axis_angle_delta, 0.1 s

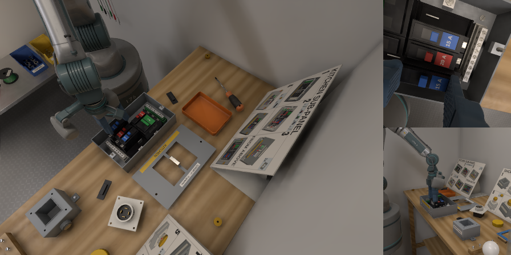R 364 -210 95, -1 -9 -100, 5 -99 9, 56. Base. Camera 781 -261 713, -30 34 -89, 76 65 -1

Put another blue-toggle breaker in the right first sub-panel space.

position: 0.1 0.1 -1.1; rotation: 0.37 -0.82 0.44 0.1; gripper: 4.4
base: 0.0 0.0 0.0
